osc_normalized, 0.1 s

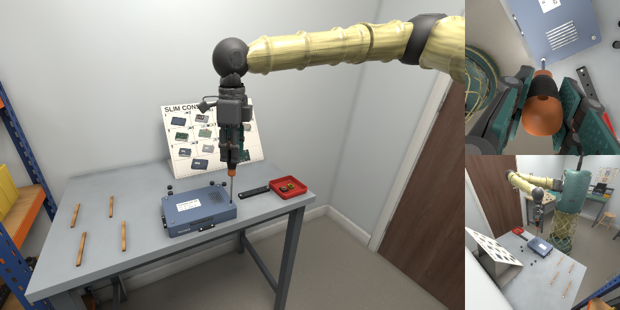R 658 -292 223, -2 0 -100, 38 -92 -1, 30. Base. Camera 329 110 472, 57 -70 -44, -77 -63 1

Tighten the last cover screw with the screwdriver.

[0.003, -0.002, 0.005, -0.001, -0.007, 0.321, 0.61, 0.000, 0.000, 0.000]
